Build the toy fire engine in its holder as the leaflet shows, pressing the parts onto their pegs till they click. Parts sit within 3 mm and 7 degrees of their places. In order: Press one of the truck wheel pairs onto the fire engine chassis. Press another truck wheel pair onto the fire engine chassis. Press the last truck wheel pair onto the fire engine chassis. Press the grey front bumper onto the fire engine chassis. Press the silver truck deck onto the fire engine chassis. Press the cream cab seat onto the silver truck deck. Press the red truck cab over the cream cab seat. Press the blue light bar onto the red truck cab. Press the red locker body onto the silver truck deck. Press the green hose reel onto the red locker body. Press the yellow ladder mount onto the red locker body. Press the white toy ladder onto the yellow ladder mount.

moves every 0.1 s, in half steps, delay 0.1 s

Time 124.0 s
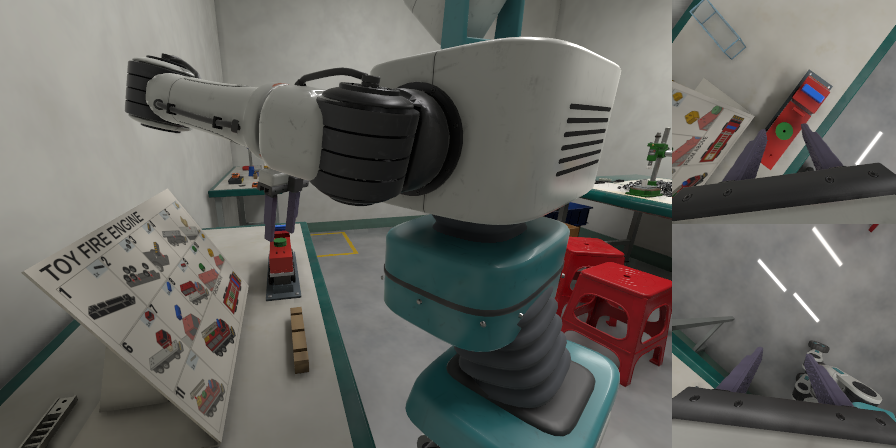C518 R565554482500600500576500435077e637506474 L466569442483598511557500582064e444493367

L499472501
L496484501
hold
hold
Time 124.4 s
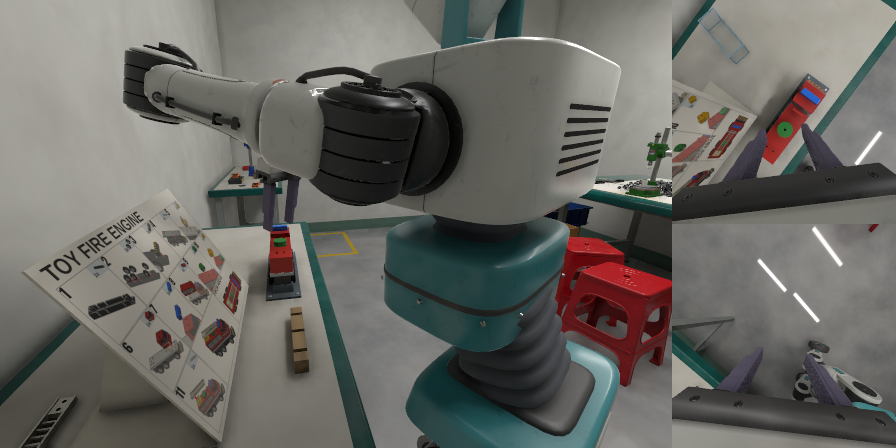C518 R564554482500600500576500435077e637506474 L465564442483598511557500582064e445490367

hold
R500496500e501490499 L500496500
R500482500e501476499 L500482500e500480500
R500468500e501466499 L500466500e500466500
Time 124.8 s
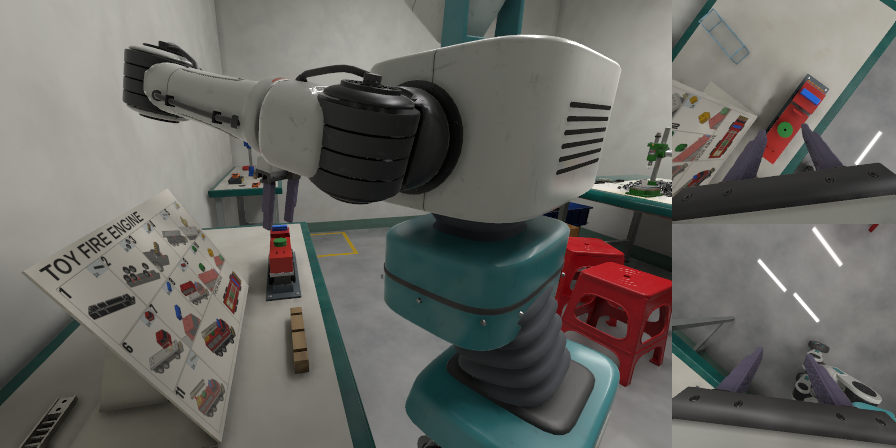C518 R564552482500600500576500435077e637503474 L465562442483598511556500583064e445488367

R501462499e501460499 L501462501e500460500
R500466500e501464499 L501468501e500466500
R500480500e500478500 L500480500e500478500
hold
